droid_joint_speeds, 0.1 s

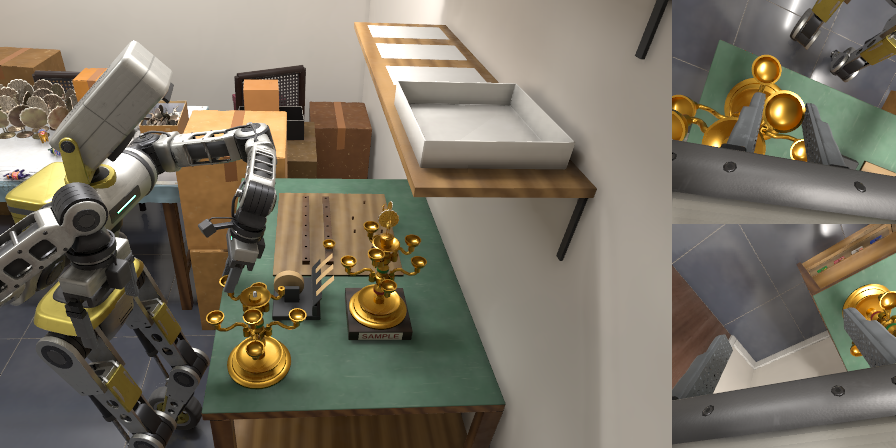R joints 156 73 -115 118 -54 115 -131, 280 -319 348, 0 0 -100, 0 100 0, 110. L joints 105 5 -90 78 -57 89 -81, 378 -79 236, -30 -17 -94, -43 90 -3, 37. Torso joints 429. Base. Camera 735 -818 966, -14 80 -58, 98 21 5

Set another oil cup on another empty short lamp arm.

[0.00, 0.00, 0.00, 0.00, 0.00, 0.00, 0.00, 0.00, -0.03, 0.01, -0.02, 0.04, -0.03, -0.04, 0.01, 0.75, 0.000, 0.000, 0.000, 0.00]
